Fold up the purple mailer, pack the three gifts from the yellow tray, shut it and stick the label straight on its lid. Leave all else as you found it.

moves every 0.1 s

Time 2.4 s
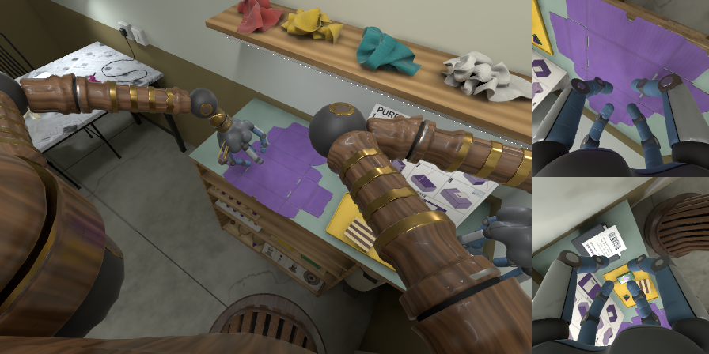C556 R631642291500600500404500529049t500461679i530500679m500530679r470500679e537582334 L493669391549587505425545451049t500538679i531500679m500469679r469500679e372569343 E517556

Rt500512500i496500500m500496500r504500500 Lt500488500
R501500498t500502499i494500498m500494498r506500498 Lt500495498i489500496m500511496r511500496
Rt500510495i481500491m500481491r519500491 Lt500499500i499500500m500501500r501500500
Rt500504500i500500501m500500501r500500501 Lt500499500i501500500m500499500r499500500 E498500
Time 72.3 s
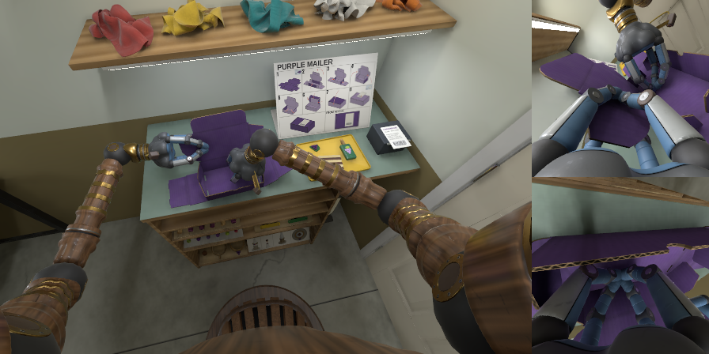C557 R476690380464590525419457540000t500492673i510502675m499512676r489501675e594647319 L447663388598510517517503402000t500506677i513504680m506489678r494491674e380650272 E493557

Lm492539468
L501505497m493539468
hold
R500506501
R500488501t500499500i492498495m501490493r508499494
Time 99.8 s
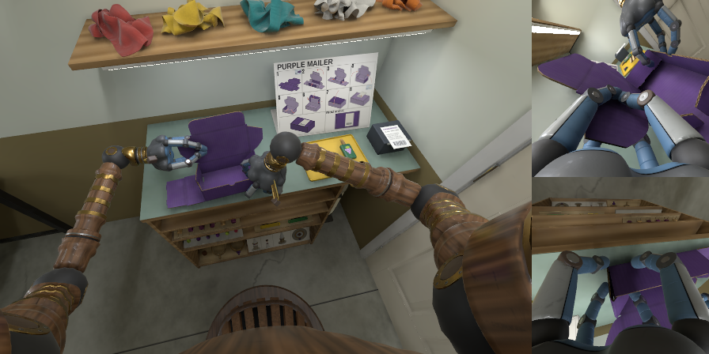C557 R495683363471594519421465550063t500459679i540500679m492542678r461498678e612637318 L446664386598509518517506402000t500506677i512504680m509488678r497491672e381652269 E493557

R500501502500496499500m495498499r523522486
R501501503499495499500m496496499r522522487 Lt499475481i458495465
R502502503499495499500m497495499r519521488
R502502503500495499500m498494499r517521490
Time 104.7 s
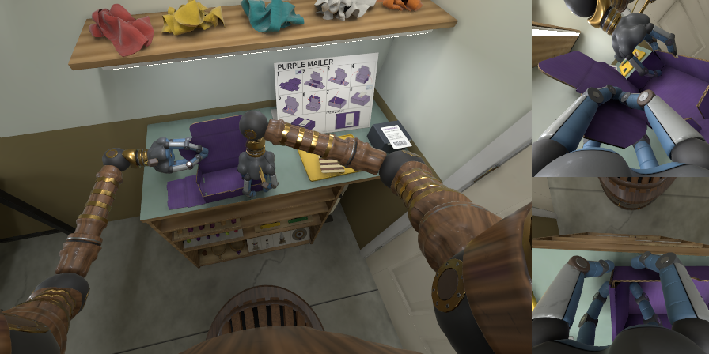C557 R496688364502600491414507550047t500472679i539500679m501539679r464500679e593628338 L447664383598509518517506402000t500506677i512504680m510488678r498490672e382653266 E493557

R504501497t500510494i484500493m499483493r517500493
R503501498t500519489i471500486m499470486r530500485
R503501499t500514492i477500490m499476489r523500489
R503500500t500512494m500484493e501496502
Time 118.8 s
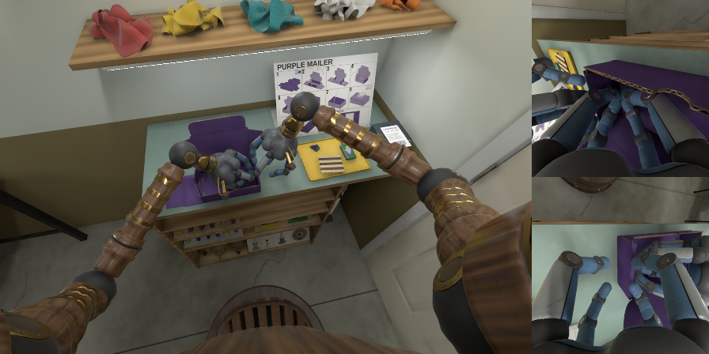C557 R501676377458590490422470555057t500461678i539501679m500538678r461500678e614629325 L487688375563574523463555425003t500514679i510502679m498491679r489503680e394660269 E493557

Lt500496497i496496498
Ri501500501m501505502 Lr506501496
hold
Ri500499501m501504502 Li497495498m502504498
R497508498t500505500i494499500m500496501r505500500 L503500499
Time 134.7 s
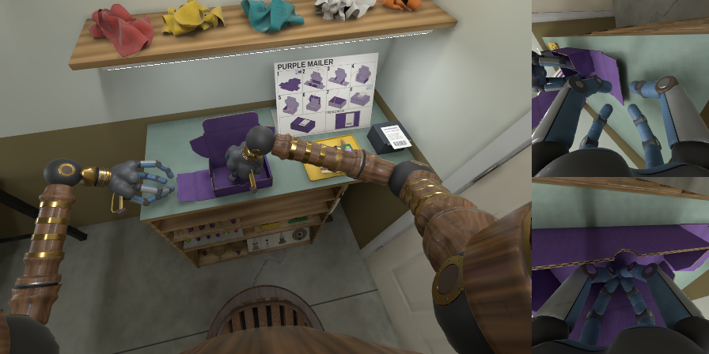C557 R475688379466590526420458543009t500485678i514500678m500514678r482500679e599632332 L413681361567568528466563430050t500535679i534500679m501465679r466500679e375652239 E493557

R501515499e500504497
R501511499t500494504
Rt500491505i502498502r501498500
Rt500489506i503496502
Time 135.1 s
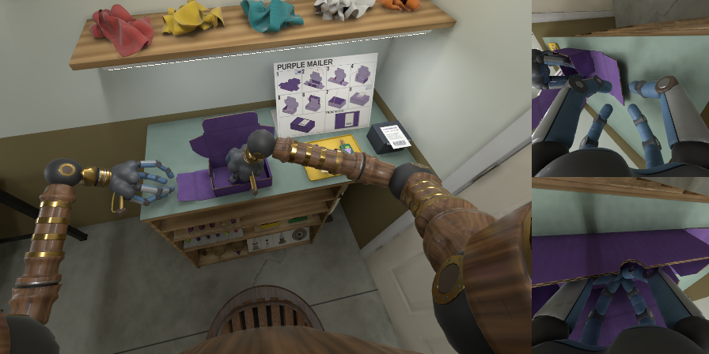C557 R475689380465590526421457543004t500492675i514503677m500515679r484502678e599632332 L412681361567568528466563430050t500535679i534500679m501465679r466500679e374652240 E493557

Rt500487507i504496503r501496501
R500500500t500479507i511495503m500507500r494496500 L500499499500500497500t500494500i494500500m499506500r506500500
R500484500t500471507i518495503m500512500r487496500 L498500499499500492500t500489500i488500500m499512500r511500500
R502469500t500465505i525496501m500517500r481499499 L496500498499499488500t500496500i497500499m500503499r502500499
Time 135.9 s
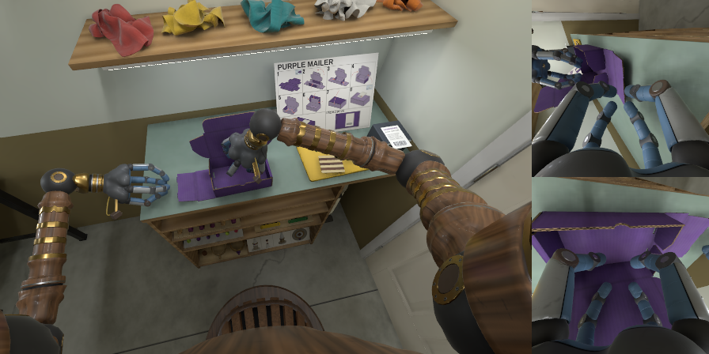C557 R479670380466590526420457543063t500454679i539499679m500538679r462500678e603624336 L411681360582550527483567428028t500525678i523500678m500477678r476500678e378655240 E493557

R530483504491499501500i500501500 L497500498499499487500t500494497i491500496m500509496r509500496
R538494505488499502500t500503500 L498501498499500487500t500485492i477500487m500523487r523500487
R541501505486499502500 L497501498499500487500t500500501i501500501m500499501r499500501e500500507
R541504505485499502500 L498500498499500491500
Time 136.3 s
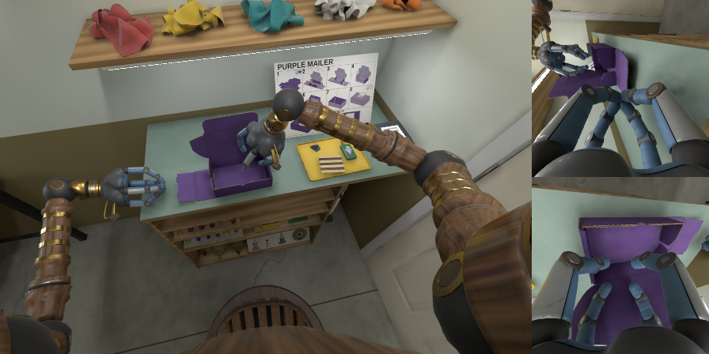C557 R493666381463592511421463548058t500461679i539500679m500538679r461500679e613621332 L409681359591532527497568427007t500515675i512501673m500488673r488501673e380656241 E493557

R541505504485499502500e519496489 L499499499499500496500i511499506
R536510504487499502500e515498490 Lt500503501m500495502
R528520503490499501500
R517523501494499500500 Li501500500
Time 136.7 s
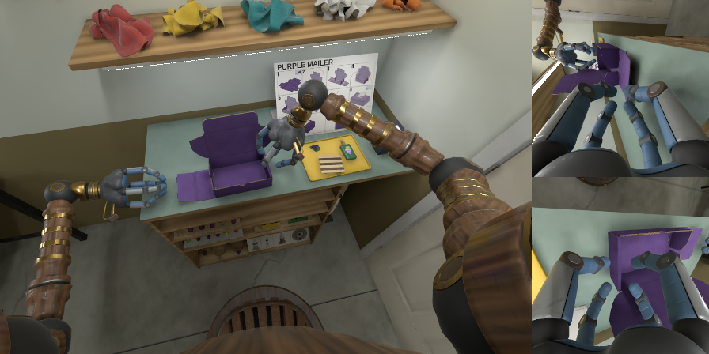C557 R508671383460592493421470553057t500461679i539500679m500538679r461500679e619622327 L409681359592529527500568426026t500523679i522500679m500477679r477500679e380656242 E493557

R508517500497500500500 L500500499
R502512499
R500511499
R502511499500500502500
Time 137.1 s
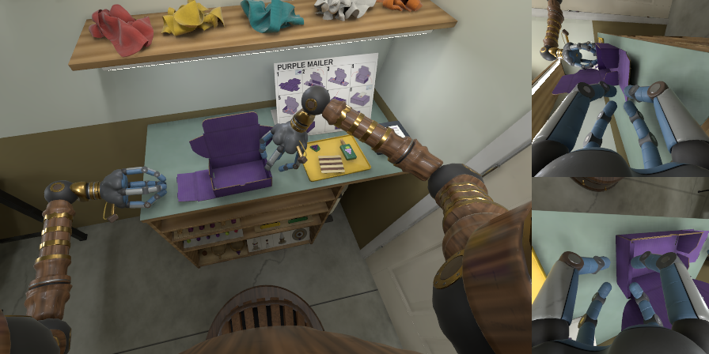C557 R510676383459591491421470554058t500461679i540501678m501539678r461500679e620625325 L409681359592529527500568426026t500523679i523500679m500477679r477500679e380656242 E493557

R505512500498500507500
R508512501497500511500
R509512501497500512500i497497500
R510512501497500511500i495495500m496496500
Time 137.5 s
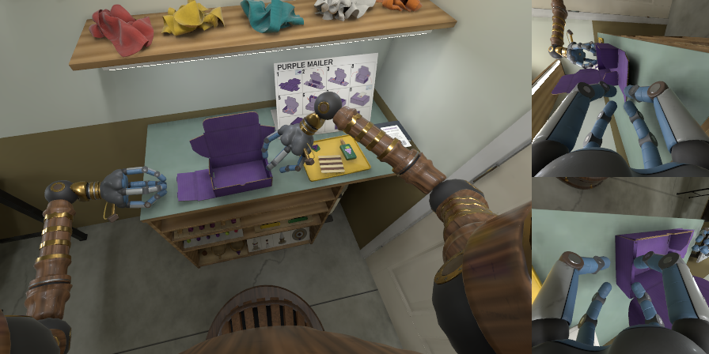C557 R512678384444582487427459555061t500461679i543504679m504542679r461500679e621632316 L409681360592529527500568426026t500523679i523500679m500477679r477500679e380656243 E493557

R509511501497500511500m494495500e501514484
R507510500497500508500i493493499m493494499
Ri492492499m492493499
Ri492492498m492493498
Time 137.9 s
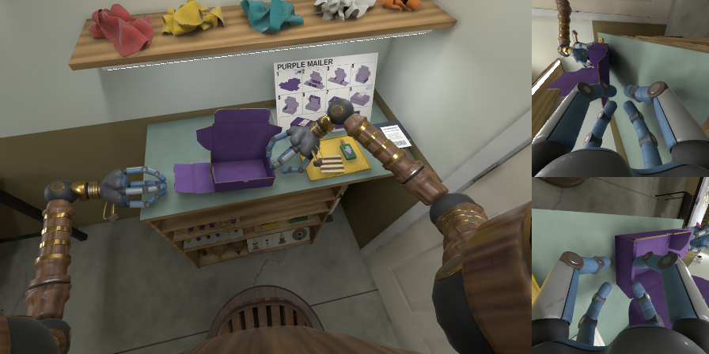C557 R514679384433573484434451557061t500461679i542504680m503542680r461500679e622636311 L409681360592530527500568426026t500523679i523500679m500477679r477500679e380656243 E493557

Ri492491498m492493498
R499507499i492491498m492493498
Ri492491498m492493498
hold
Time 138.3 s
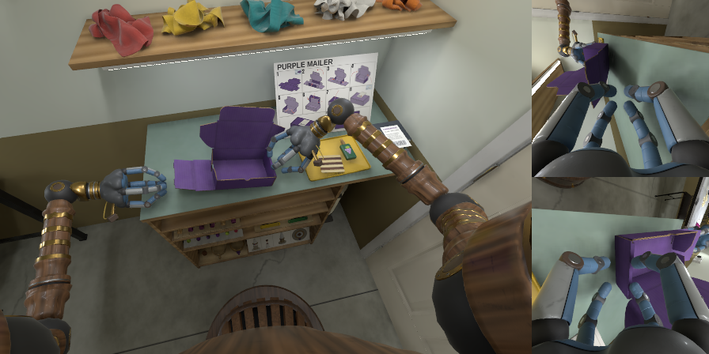C557 R515679385433573484434451557058t500461679i539500679m500539678r461500679e622636311 L409681360592529527500568426026t500523679i523500679m500477679r477500679e380656243 E493557

Rm493494499
hold
R498508498501500498500m495496500
Ri496496500m496497500
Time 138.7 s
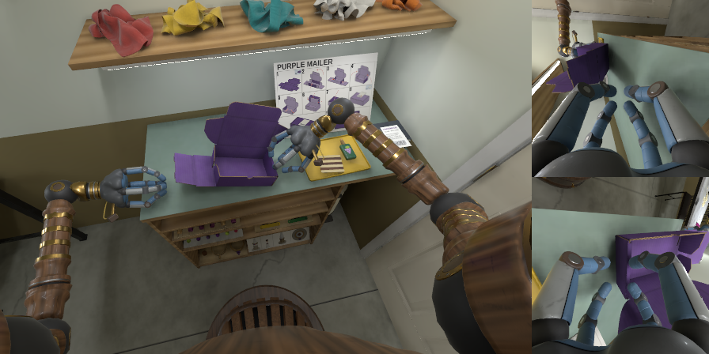C557 R515679385433573484434451557055t500461679i537497678m498536678r461500679e622636311 L409681360592530527500568426026t500523679i523500679m500477679r477500679e380656243 E493557

Rm497499501
Ri497497501
Ri497498501m498500501
Ri498498501
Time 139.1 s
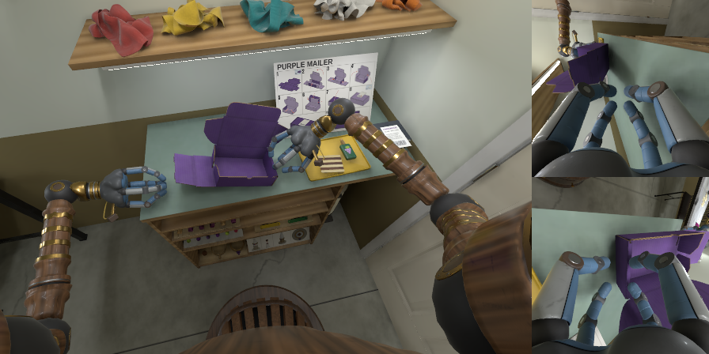C557 R515678385433572484434451557056t500461679i537498679m498537678r461500679e622636311 L408681360592530527500568426026t500523679i523500679m500477679r477500679e379656243 E493557

Rm498500501
Ri497497500
hold
hold
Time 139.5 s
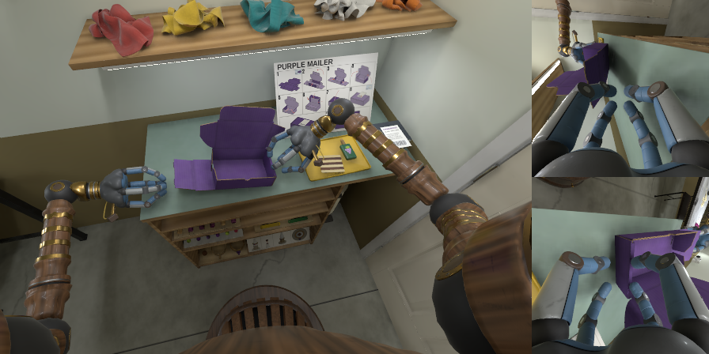C557 R515679385433572484434451557058t500461679i540501680m501539680r461500679e622636311 L409681360592529527500568426026t500523679i523500679m500477679r477500679e380656243 E493557

Rm495498499
hold
Ri495494498 L505500500
Rm494497499 L514502503
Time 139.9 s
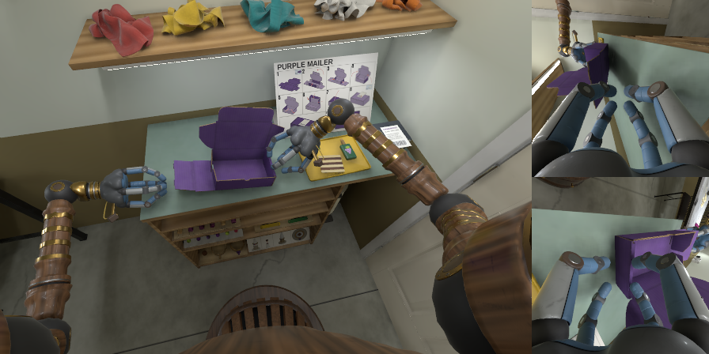C557 R515679385433572484434451557059t500461679i540502679m501540679r461500679e622636311 L409681360592529527500568426026t500523679i523500679m500477679r477500679e380656243 E493557

Ri495493498 L523503505
Ri494493499 L526503505
R499507498501500496500i494493499m494497500 L526503505
R497506498501500493500 L525501506e510505501
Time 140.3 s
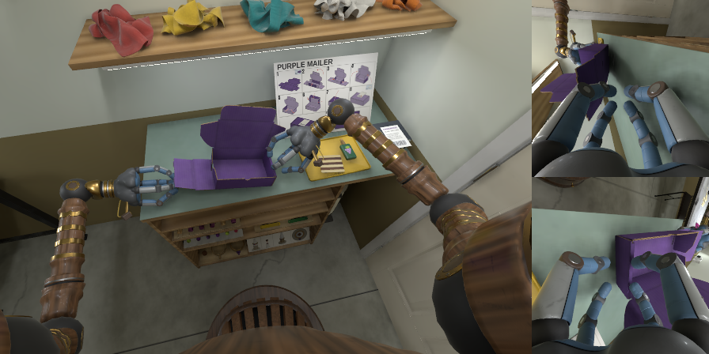C557 R515679385433573484433451557058t500461679i539501679m500539679r461500679e622636311 L419683362592530527500567426026t500523679i523500679m500477679r477500679e385660244 E493557

R495505498502500491500m494497500 L522500505e507503501
R493505497503500490500m494497500 L510500502
R493506497503500490500i495493499
R493507497502500490500 L500499499
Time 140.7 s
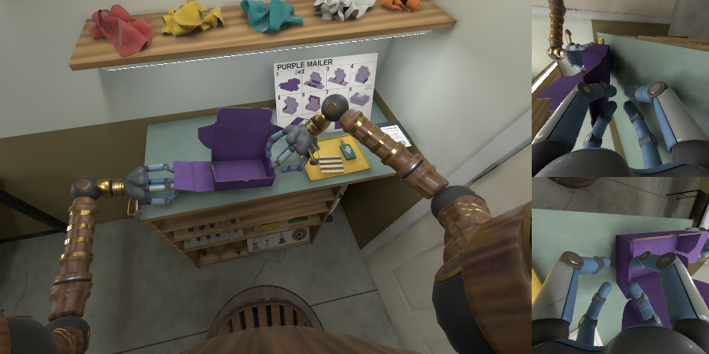C557 R513678384441580486429457555057t500461679i539500678m500538678r461500679e622632315 L425683364592530527500568426026t500523679i523500679m500477679r477500679e387661244 E493557

R492508497502500490500
R492508497502500490500 L502500500
R493509497502500490500i496495500
R493510497502500490500m496500502 L502500500
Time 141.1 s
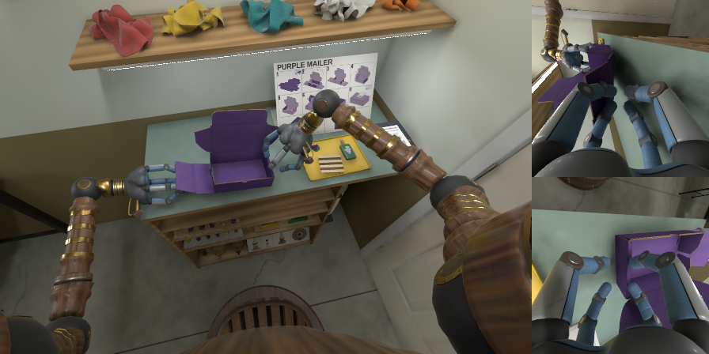C557 R511677384450586488425463555055t500461679i537498678m498536677r461500679e621629320 L425683364592530527500568426026t500523679i523500679m500477679r477500679e387661244 E493557

R493510496502500490500i497497501m497501502 L502499500
R494510496502500491500m497502502 L502499500
R495511497502500492500i498499502m498503503 L502499500
Ri499499502
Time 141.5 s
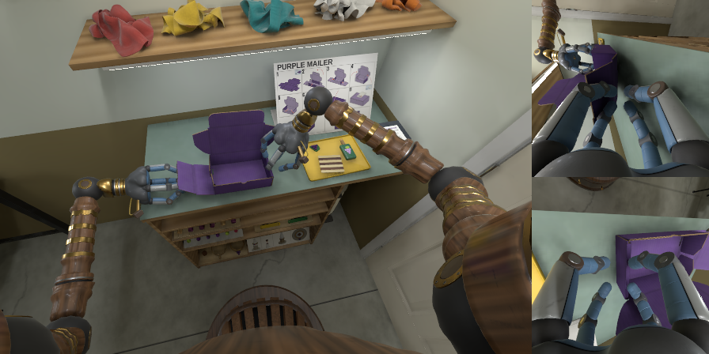C557 R510676384457590490422469554055t500461679i536497677m497536677r461500679e619625325 L426683364592530527500568426026t500523679i522501679m500477679r477500679e388661244 E493557

R497512498i500500502m500504503 Li501499500
Ri500500502m500505503 L500500500
Ri501500502m500505503
Ri500500502m500505503
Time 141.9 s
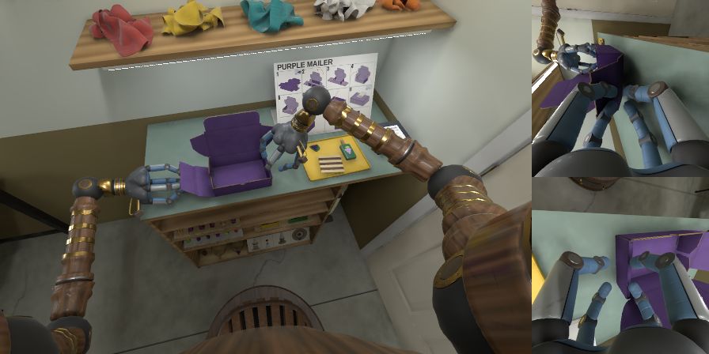C557 R510676384458590490422469554057t500461679i539500679m500538679r461500679e619625325 L426683364592529527500568426026t500523679i522501678m500477679r477500679e388661244 E493557

Li502498501
hold
L501499500t500502500i504498501m500499500r498500500
Rm497503502 L504494501500502502500t500507500i510499501m500493500r493500500
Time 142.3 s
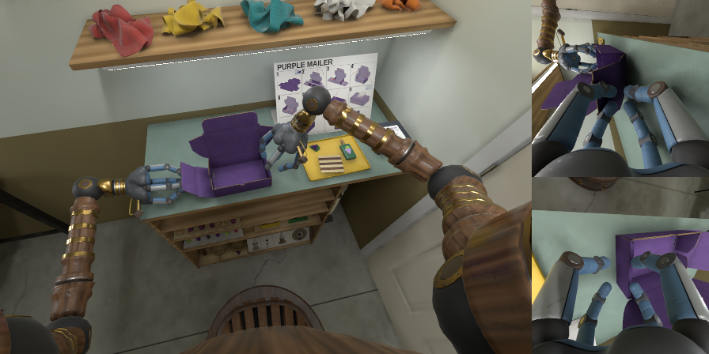C557 R510676384458590490422469554058t500461679i539501679m501539679r461500679e619625325 L426683364592529527500568426027t500523679i523500679m500477679r477500679e388661244 E493557

R498512498 L508489501501505505500t500512500i518499500m500488500r487500500
L510487502501504507500t500516500i524500500m500483500r484500500
Ri498497501 L511487502500501508500t500513500i525500499m500486500r486500500
L513487502500500509500i520500500
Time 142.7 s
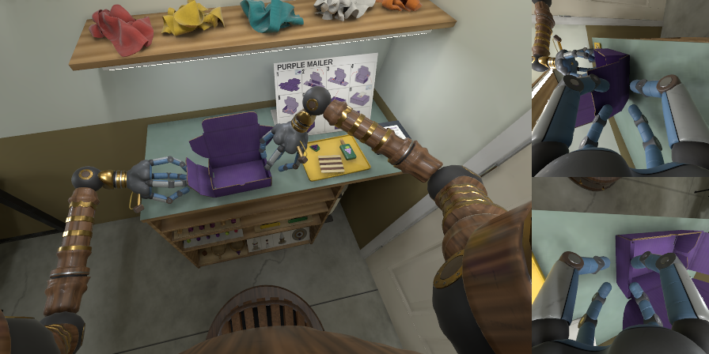C557 R510676384458590490422469554058t500461679i539501679m501539679r461500679e619625325 L430678365590538523490568427058t500540679i543500678m500462679r462500679e384659246 E493557

L514486503500499510500i513500500e490494502
L515487504500499511500i506500501m500498500
Ri497497501m496503502 L516490504500499512500i501500501
Rm496503501 L516491504499499511500i498500501
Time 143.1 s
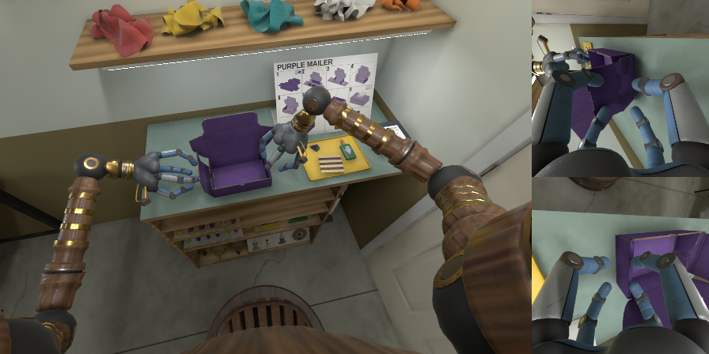C557 R510676384458590490422469554058t500461679i539501679m501539679r461500679e619625325 L436673366582553523479565427065t500542679i554500678m500457679r458500679e380656248 E493557

Ri497497500 L516492504498499511500i496500501
L517494504498499510500i494499501
Ri498496501 L517496504498499509500i494499501
Ri498496501 L518497503498499509500i494499501
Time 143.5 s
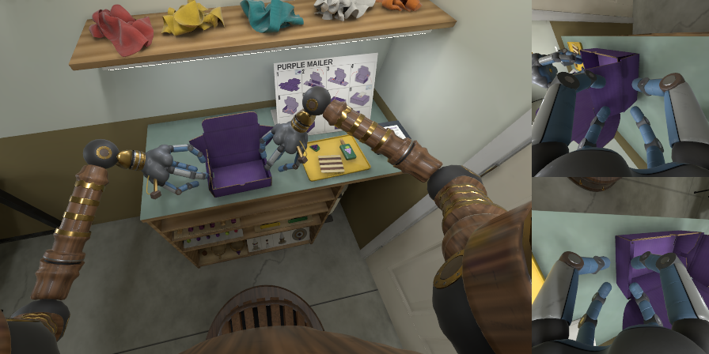C557 R510676384458590490422469554058t500461679i539501679m500539678r461500679e619625325 L443671368572565522470558424066t500542679i548500679m500457679r458500679e376652254 E493557

L518498503498499511500i495500501
Rm496502502 L516499503497499511500i496500500e490487522
L513501504497499511500i497500500e490487523
Ri498495501 L509501503499499507500e495493515
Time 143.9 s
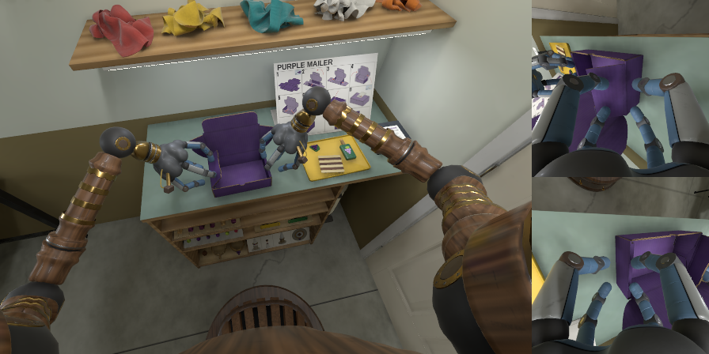C557 R509676384458590490422469554058t500461679i539501679m500539678r461500679e619625325 L449671370560577520462549422066t500542679i542501679m500457679r458500679e372647263 E493557

hold
Li500498500
L500500499500500500500i501498500
hold
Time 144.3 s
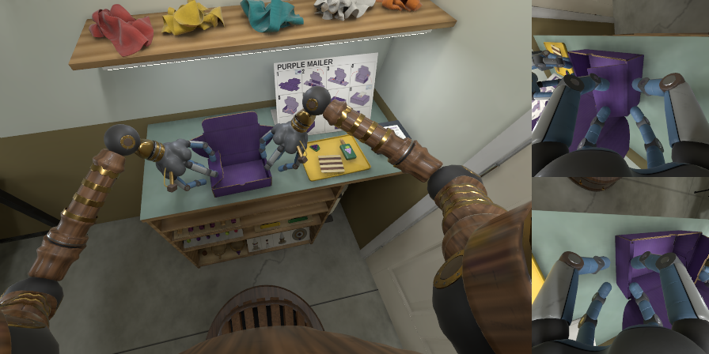C557 R510676384458590490422469554058t500461679i539500679m500539679r461500679e619625325 L450671370559578520462549422066t500542679i540500679m500457679r458500679e372647264 E493557

Li502498501
L501501500i503498501
L503502501499500504500
L505504501498499509500i503498501
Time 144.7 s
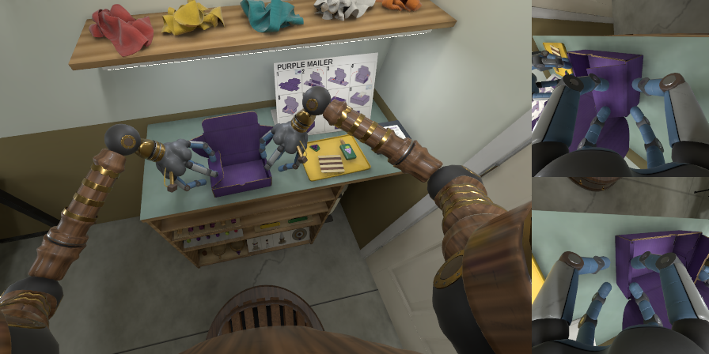C557 R510676384458590490422469554058t500461679i539500679m500539679r461500679e619625325 L450671370557580519460547421066t500542679i541500679m500457679r458500679e371646265 E493557

Ri498495501 L507505502498499511500i503499501
L509507502498499512500
Rm496502503 L508508501497499512500
Ri498494501 L508508501497499511500t500499500i500500501m500502500r502500500
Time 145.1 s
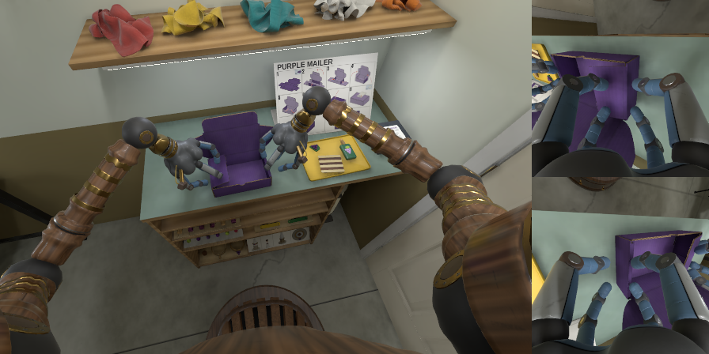C557 R509676384458590490422469554058t500461679i539500679m500539679r461500679e619625325 L453674370543589517454537419066t500542679i542499679m500457679r458500679e370642274 E493557

L506509501498499511500t500497499i496501499m500505498r505500498
L505509500498499510500t500491497i488501496m500513496r513500496
R499506498m495503502e497495506 L503508500498499509500t500484493i476500490m500524490r523500490
R499499498t500502500i496496500m496499501r502500500e498492508 L501507501498499508500t500480491i470500485m500529486r529500486
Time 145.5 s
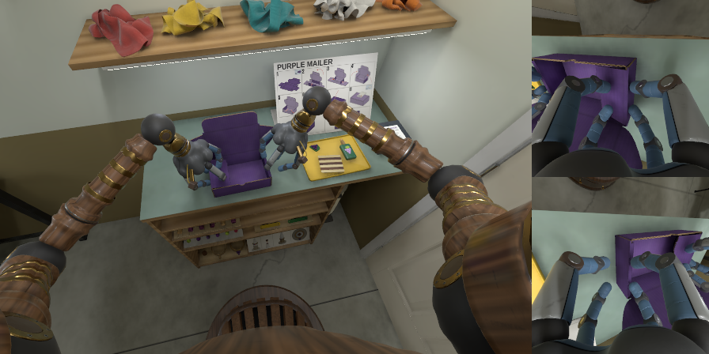C557 R509676383458590491422469554057t500461679i539500679m500538680r461500679e619625325 L454678370529595514451527417044t500534676i532499675m500470675r467501676e371638282 E493557

R498490498t500505500i493499500m499494500r505500500e499491508 L501505499498500505500t500480490i470501483m500527484r531499482
R497481497501500499500t500505500i494502500m502491499r505500500e499491508 L501504497498500503500i479502489m499518490r525497486
R490480495502499502500t500506500i494503500m503491499r505500500 L501504496t500494498i492503497m497508497r514496493
R482486494503499506500t500505500i494502500m501493499r505500500 L501504496m497507497
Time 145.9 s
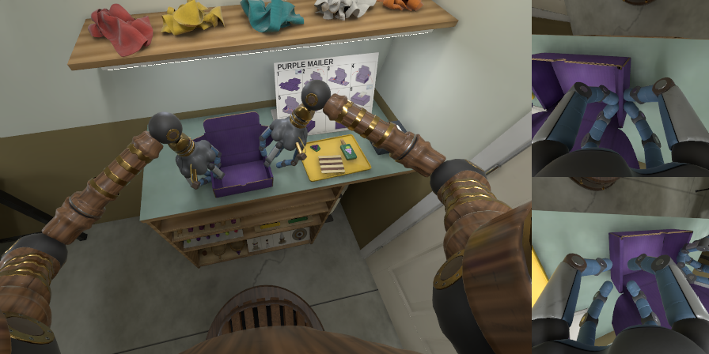C557 R507670382458590491421469553044t500467679i532499679m499531680r466500679e620622326 L454679369524597511450522416015t500520670i514497667m503485668r483505669e371637284 E493557

R477492493503500507500t500505500i494501500m501493500r505500500 L500504497500501499500t500497499i493503496m497507496r510495494
R476496493504500508500t500505500i494500500m500494500r505500500 L499505497500501498500t500497498m497509495r511496494
R475498494504499508500t500505500i493500500m500494500r505500500 L499505497500500498500t500496498i492504495m497510494r512496493
R476498494503499508500t500505500i493500499m500493499r505500500 L499506497500500498500t500496497i491504494m497511493r513496492
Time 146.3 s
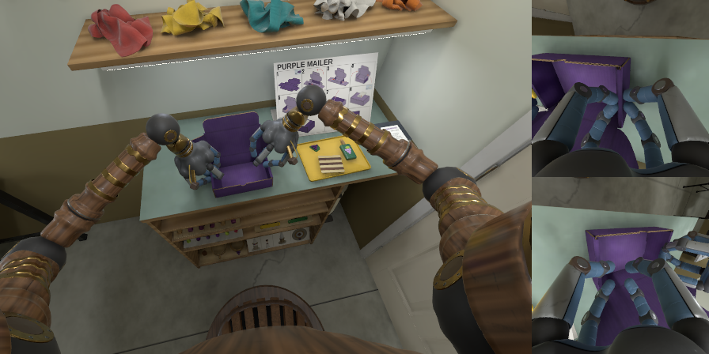C557 R496667380448585496425457551031t500473679i525500680m500524680r472500679e616628324 L453679370525596512450524417015t500519670i514496668m503485668r483504669e371637283 E493557

R476500493502500508500t500506500i493500499m500494499r506500500e492512495 Lt500495497i490504494m497512493
R477503493502500507500t500506500i494500500m500494500r506500500 Li489504493m497513492r514496491
R478508494501500506500t500506500i495500500m500495500r506500500 Lt500495497
R479512494500500504500t500506500i494500500m500495500r506500500
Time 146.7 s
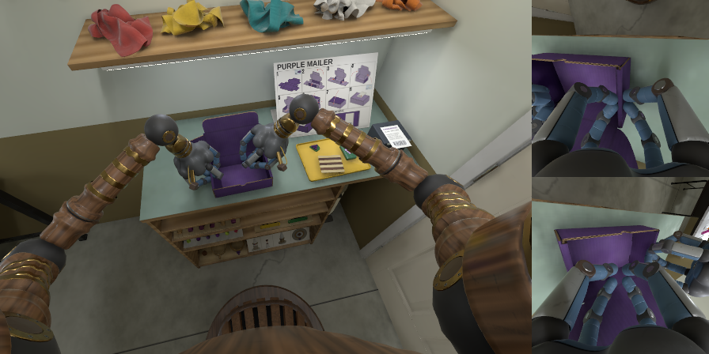C557 R486669378440580497430449549016t500481679i517500679m500517679r479500679e612633322 L453679370527596513450525417015t500519669i515496667m503485668r483504669e371638282 E493557

R480515494498500503500t500506499i494500499m500494499r506500499
R481517495498500503500t500506500i494500500m500494500r506500500
R482518496498500503500t500505500i494500500m500495500r506500500
R483518495498499502500t500505500i494500500m500494500r506500500
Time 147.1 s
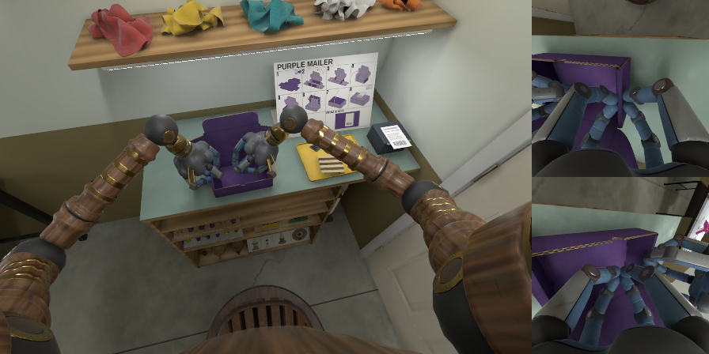C557 R477676376436577494432447551005t500487680i512500680m500512680r485500680e606638321 L453679370527596513450525417014t500519669i515496667m503485668r483504669e371638282 E493557

R483518495498500502500t500506499i494500499m500494499r507500499
R484518495499500503500t500506499i494500498r507500499
R486517496t500504497i492500496m501493496r506500497e491507498
R489514496500500502500t500507496i489500494m501490494r509500495e493504499
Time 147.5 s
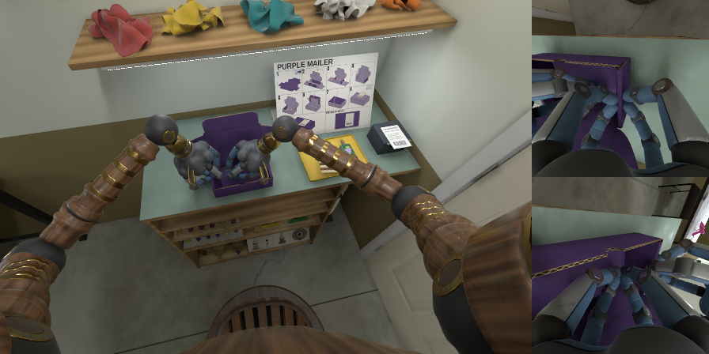C557 R470684374434575492433446551002t500489681i511500682m500511681r488500681e601642320 L453679370527596513450525417014t500519669i515496667m503485668r483504669e371638282 E493557

R491510497m500490495
R491507497t500507497i490500495
R494505497t500506497
Ri491500495
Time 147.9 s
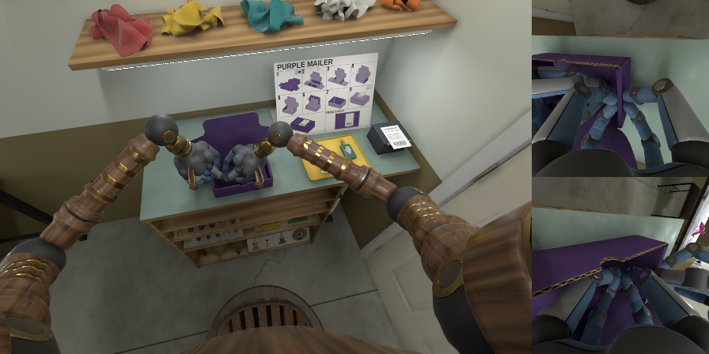C557 R467688373433574492434446551001t500490680i511500681m499511681r488500680e599644319 L453680370527596513450525417014t500518669i515496667m503484668r483504669e371638282 E493557

R499500499m500491495
Rt500505497
Ri491500495r508500496
R498500498499500501500m499491495 L500504498
R496501497498501502500t500505497i492500495m499492495 L500502498
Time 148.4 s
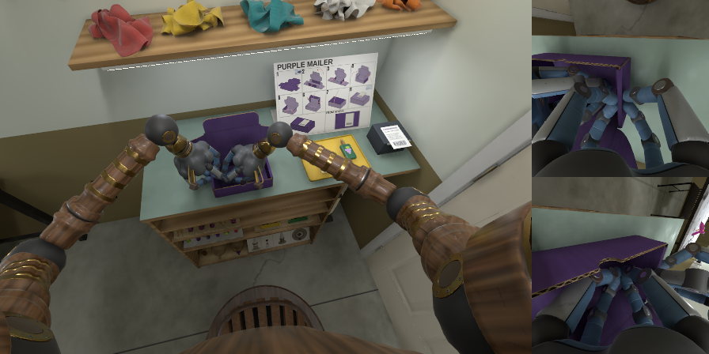C557 R466688373433574492434446552001t500490680i511500681m499511681r488500680e599644319 L453680370527596512450525417014t500518669i515496667m503485668r483504669e371638282 E493557

R494501497t500504497 L500500497
R494500498499500502500t500507496i488500493m499488493r511500494 L500499497
R494500497t500518489i472500481m500472481r527499482 L501498498i488504493
R494500497500500502500t500528480i458500467m500458467r540500468 L502498499500500499500
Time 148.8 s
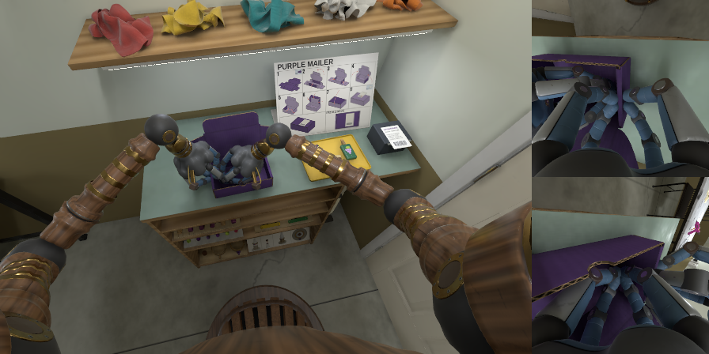C557 R464688372431572490436445553000t500490679i510500680m499510680r489500680e597645318 L453679369526596512450524417014t500519669i515496668m503485668r484506668e371638282 E493557

R494500497500500503500t500531478i455500463m500455463r543500464
R493501497499500503500 L504498499
R492501497499500503500t500531478i456500464m501457464 L505499499m497511492
R490502496m501457464 L507499500
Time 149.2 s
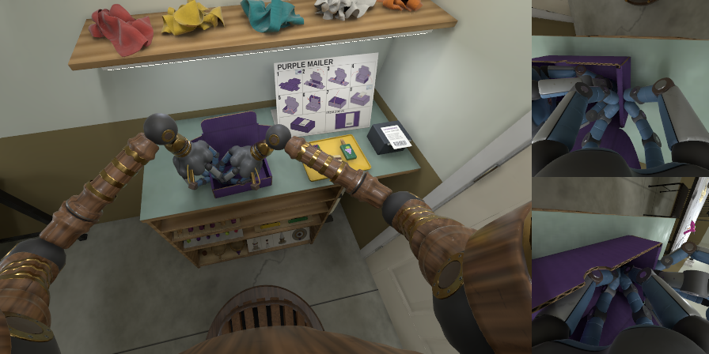C557 R462688372428569490438443554000t500491679i509499679m499508679r490499679e596647317 L453679369526596512450524417014t500520670i514498668m502487668r483507669e371638282 E493557

R489502496500499502500 L508500500
R489502495t500530479i459501466m500459466r541501467 L509500499r514492491
R489502495t500524484i466502474m500466474r533500475 L509501499m498509494
R490502496t500518488i474502482m500474482r525500482 L510502499
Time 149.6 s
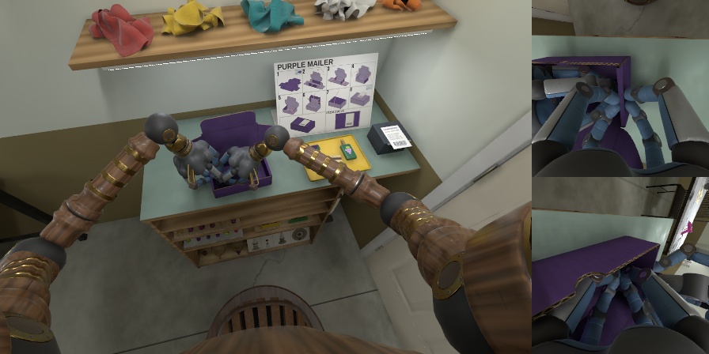C557 R460688371427568489438442553000t500490679i509500679m498508679r489499679e595647317 L453679370526596512450524417013t500521671i513499667m501489666r483509669e371638283 E493557

R490502496500500500500t500511492i483502489m499483489r517499489 L510503499
Rt500509495i486502492m500487492r514500492
Rt500521487i470502479m500471479r529500480
Rt500531478i457502464m501458464r542501465
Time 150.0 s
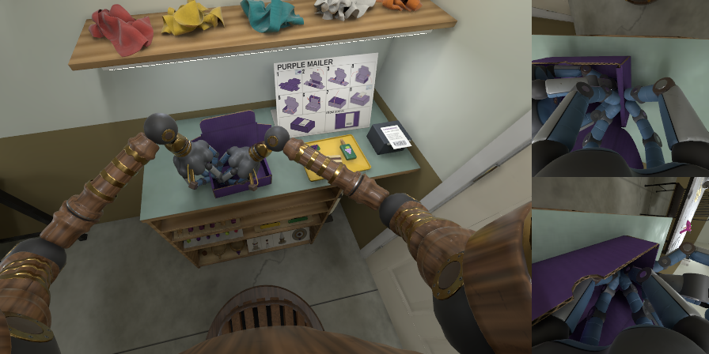C557 R460688372426567490439442554000t500490679i509499680m498508679r489498679e595648317 L453679370526596512450524417013t500522671i512499667m501489666r483509669e371638283 E493557

Rt500532477r543501464 Lt500492495i491501494m499507495r515493490
R496501497500497498500m501458464 L508502499t500496498i496501498m499502499r510493494
R501501499500493498500r542502465 L506502499500500500500t500505504i510501506m499488507r496493503
R504500500501494498500t500531478i457501464 L504501499t500514508i522501511m499476512r483493509
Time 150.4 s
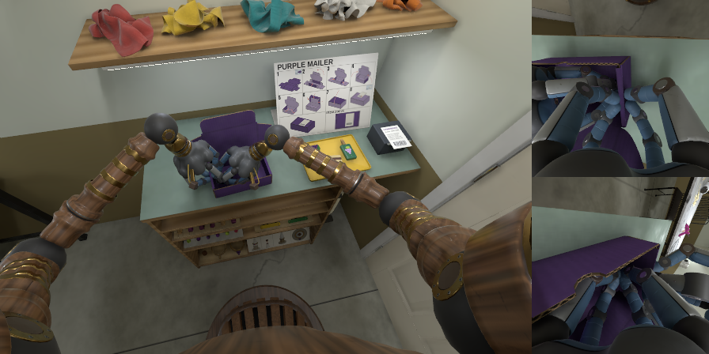C557 R460688372427567486437442551000t500491679i509500679m498508679r489499679e595647318 L453679370526596512450524417014t500522671i513499668m501488667r483509669e371638283 E493557

R507501500501497497500i456500464m502457464r543501465 L502500500t500516508i525501512m499473513r479493510
R506502500 Li524501510m500472511r480493508
R503504499i456500463e500495506 L502500499t500504501i519500506m502479507r492497503
R500505498 L502498498i516499504m504483504
